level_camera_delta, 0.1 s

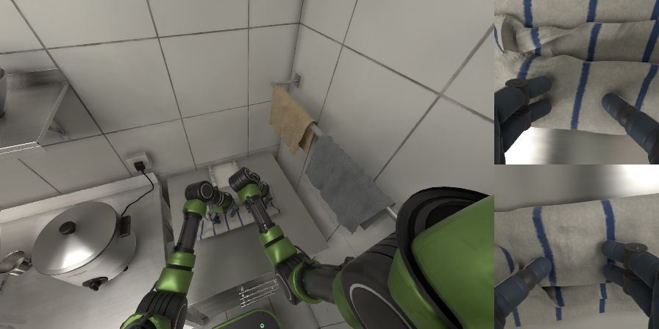R 48 800 464, 0 100 0, -94 0 -34, 45, tips 0 -32 146, 12 30 147, -12 31 147. L -96 800 412, 0 100 0, 94 0 34, 45, tips 0 32 145, 12 -30 147, -12 -30 147. Base. Head -20 48. Camera 1115, 0 74 67, 100 0 0

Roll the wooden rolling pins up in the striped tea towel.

R505501487500500500499t500501500i500500499m500500500 L505501486500500500501t500500500i500500500m500500500 B500500500
